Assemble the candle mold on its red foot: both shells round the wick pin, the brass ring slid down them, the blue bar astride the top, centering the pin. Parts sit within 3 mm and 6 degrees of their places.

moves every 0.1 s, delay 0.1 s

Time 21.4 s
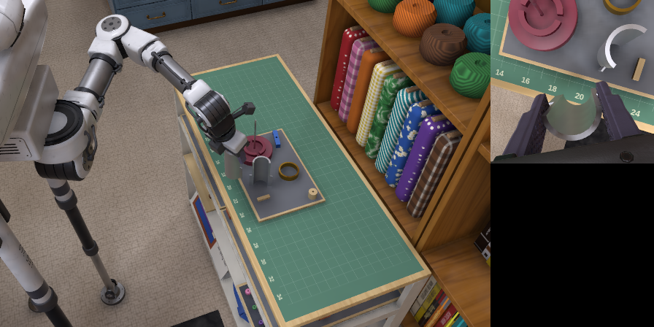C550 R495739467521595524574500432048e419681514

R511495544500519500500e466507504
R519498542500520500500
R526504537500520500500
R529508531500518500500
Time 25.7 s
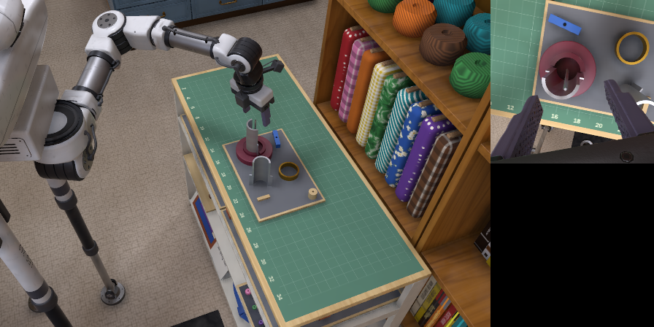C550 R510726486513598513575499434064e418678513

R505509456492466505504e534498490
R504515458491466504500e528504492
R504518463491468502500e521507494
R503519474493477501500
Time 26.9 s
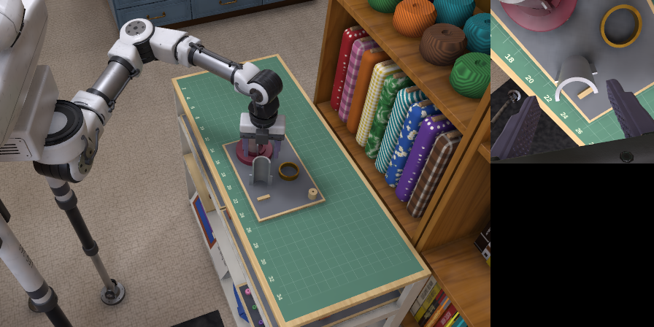C550 R513738463500600500600500494067e435681509

R501524500e500510502
R500522499
R500517500
R500509500
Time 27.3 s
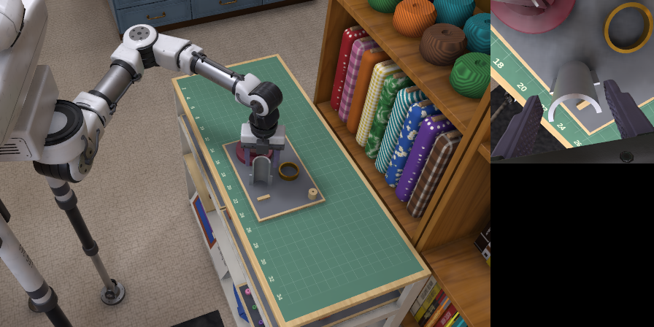C550 R513747463500600499600500495063e436685510

hold
hold
R500500500500500500478
hold
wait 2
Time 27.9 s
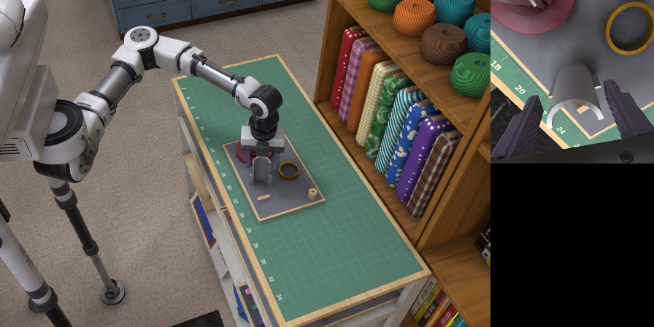C550 R513749463500600499600500495063e436687510

hold
hold
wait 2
R501493501500502500490
R503485503500505500500
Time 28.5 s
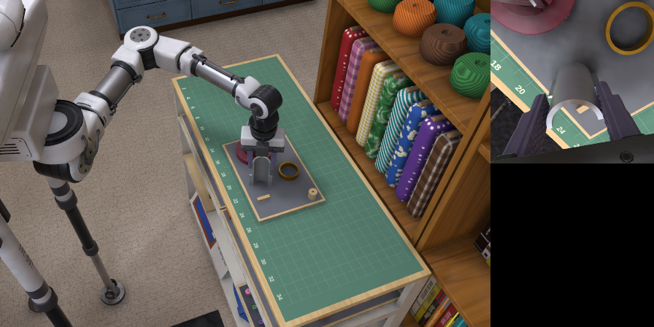C550 R513749463500600499600500495048e436687510

R511482512500513500500
R521483522500522500500e508496496
R528486531500529500500e510496495
R530488537500532499500e513498494
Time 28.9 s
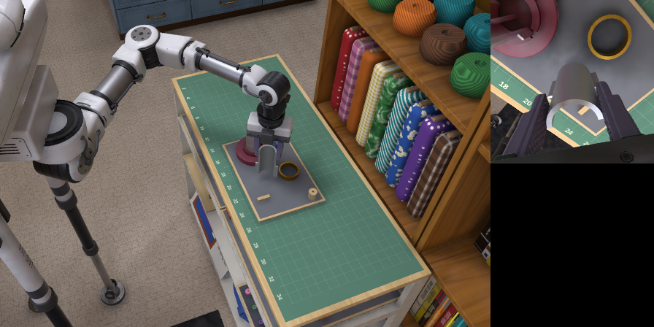C550 R519742469499600499596500472048e437685509

R525488543500533499500
R515488546501534499500
R501490544501532499500
R487494537500529500500e481499508
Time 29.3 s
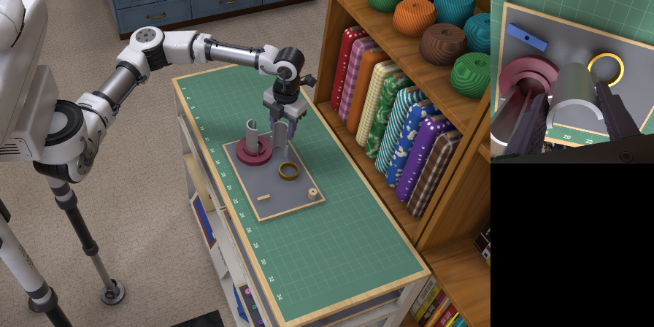C550 R528737487500600499573499431048e440685508

R475501524500527500500
R469507511500525500500
R471510500500518500500
R478510496500511501500
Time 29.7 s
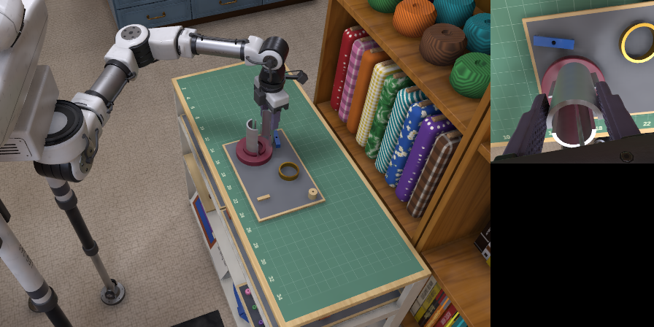C550 R518738496500600499543499410048e430687512

R488506496500505501500
hold
hold
hold
R499500499
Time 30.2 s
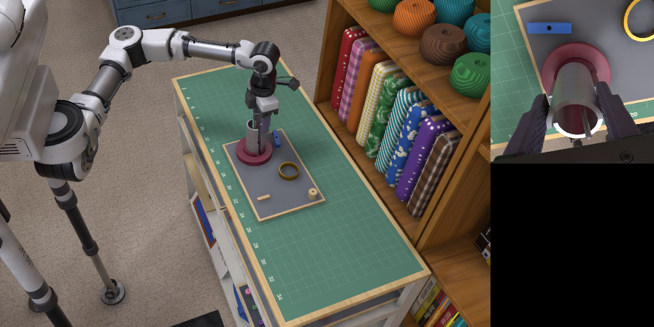C550 R513740494499600499537500407048e426689513

R498501499
R497502498500501500500
R496503498e496499501
R497504498e496499501
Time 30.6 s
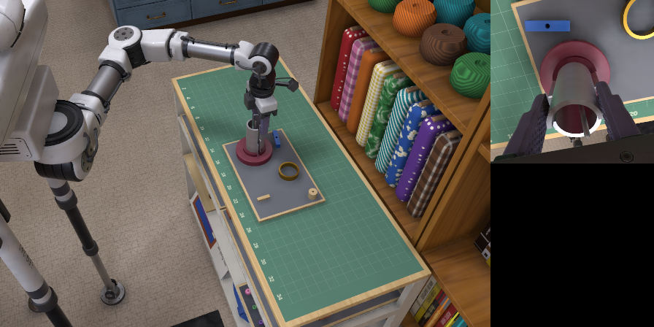C550 R512741494499600499536500407048e425689514

R498504499e496500501
R499505500
R500505500
R500505500
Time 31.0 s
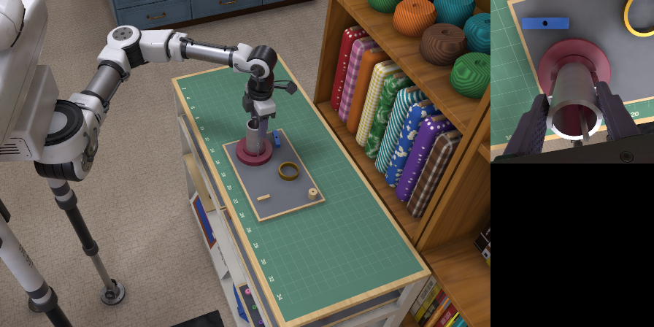C550 R512743494499600499536500407048e424689514

R500505500
R500504500
R500502500
R500500500
hold
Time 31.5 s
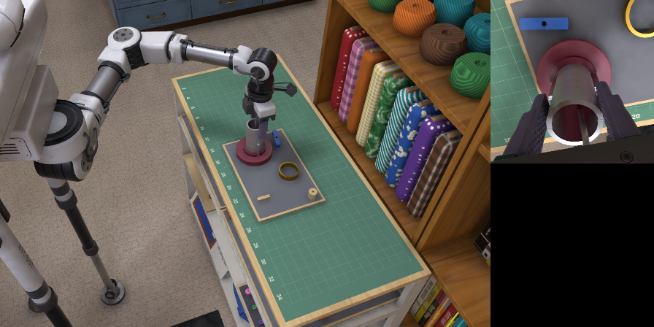C550 R512744493499600499536500407048e424690514

hold
hold
hold
hold
R500500500500500500516
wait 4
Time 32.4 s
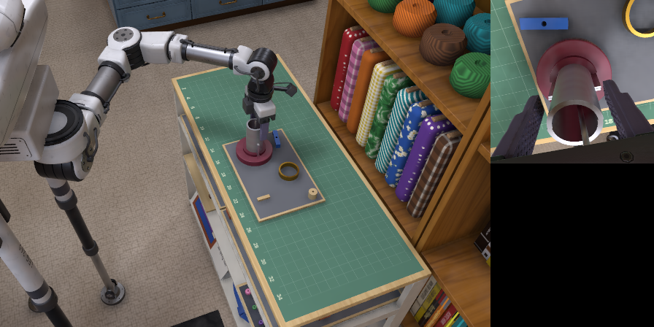C550 R512744493499600499536500407064e424690514

hold
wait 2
R500490500
R501479500500500499500
R503471500501500498500
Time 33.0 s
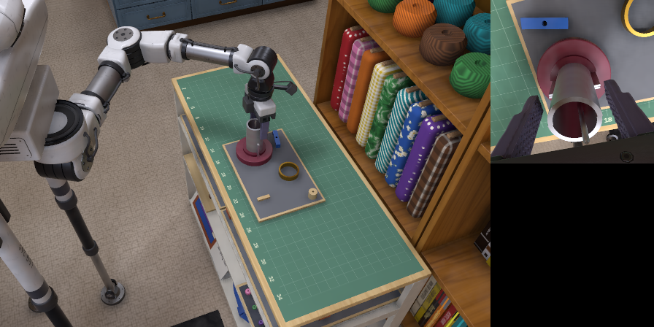C550 R512742493499600499536500407064e424690514

R508471499501500496504
R519480496502501494500e509489496
R529492492503501493507e515495495
R537506485503501491500e521502494
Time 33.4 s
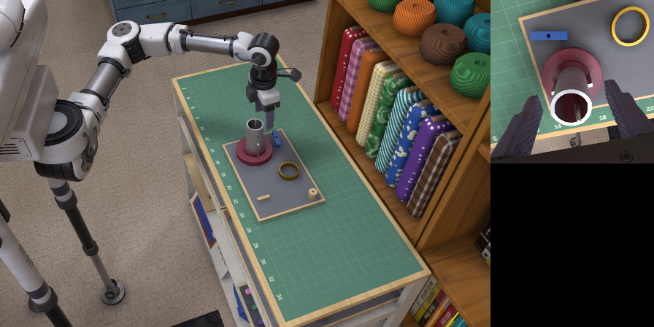C550 R517732492506600502535499406064e425685513

R538515478503501490509e522509494
R529521467504501489500e518511495
R517524459504501488503e509511498
R507530462504501488500
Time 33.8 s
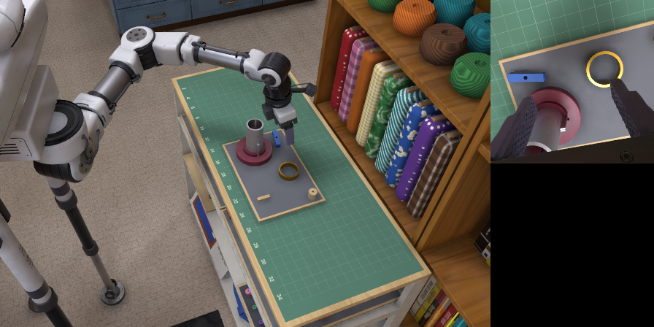C550 R530738482520598507534499406078e434687511

R503536472504502489500
R501535484502501492500
R501527493501501495500
R500515498
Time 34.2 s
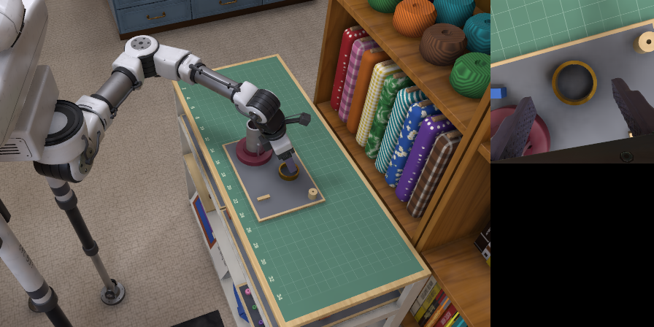C550 R532752472533594511533499406078e435694511

hold
hold
hold
R502506501500500500496
R504513502500500500495
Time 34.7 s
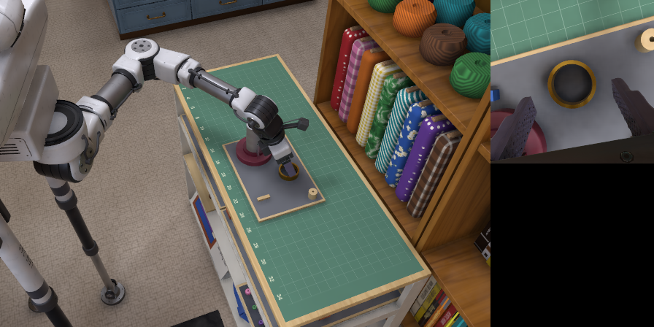C550 R532754472534593511532499405078e434697511

R505520502e505506498
R505522502e504508498
R503520502
R502516501
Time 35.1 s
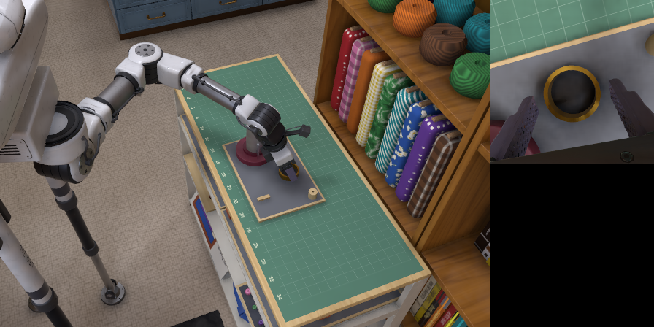C550 R534762472534594511532499405073e436699511

R501509501
hold
hold
R500500500500500500476
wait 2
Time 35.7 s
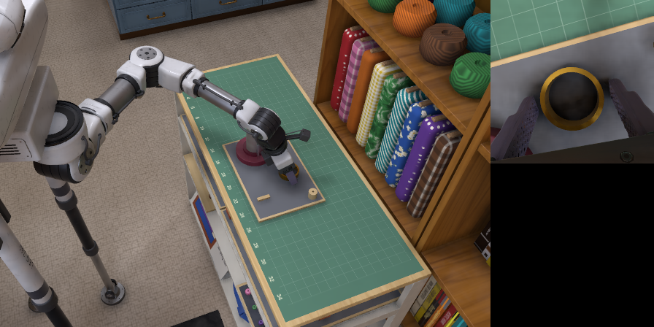C550 R534766473534593511533499405073e436702510

hold
hold
hold
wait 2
R500488500500499500500
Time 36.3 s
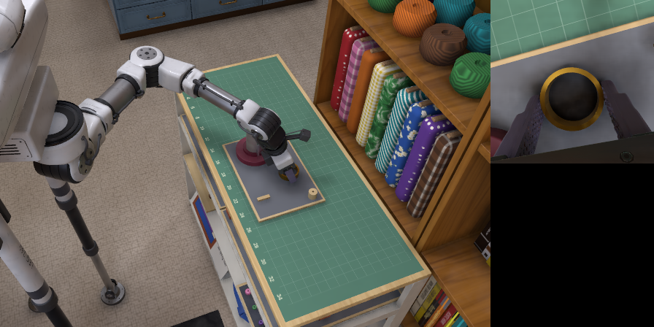C550 R534766473534593511532499405059e436702510

R500474500500498500500
R499458501500497500500
R498449502500496500500e499473500
R494445506500495500500e494470501
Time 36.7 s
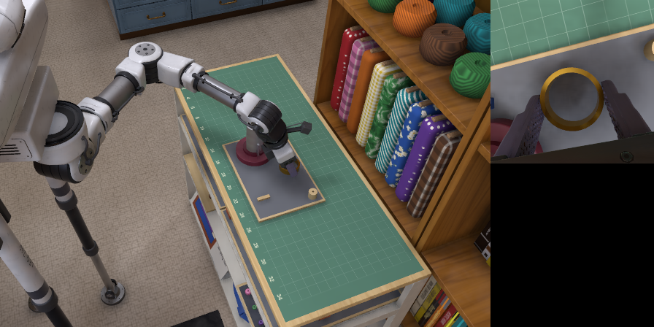C550 R534756473534594512535499406059e436698511

R489446510500494500500e488469502
R480452516500494500500
R473457521500495500500
R466465527500495501500
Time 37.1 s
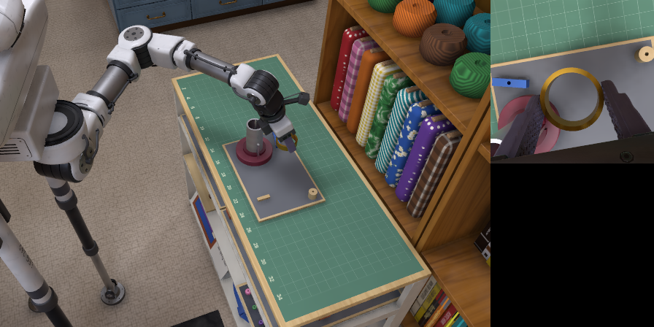C550 R529735477533593514542499409059e431686512

R463474530500495501500
R464485529500495500500e458495507
R469496525500496500500e463498505
R479511516500497501500
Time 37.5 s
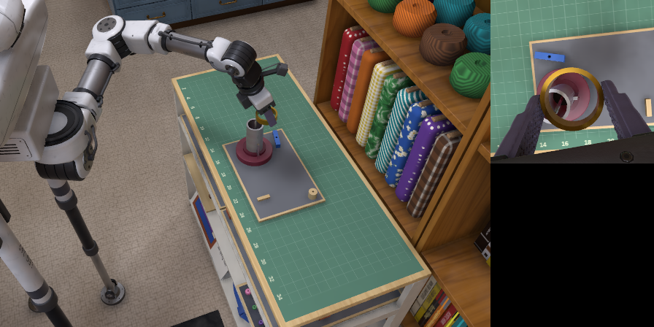C550 R515723488532593516548499412059e415682515

R490524508500497501500
R497529502500498500500
R500524501
R500514500
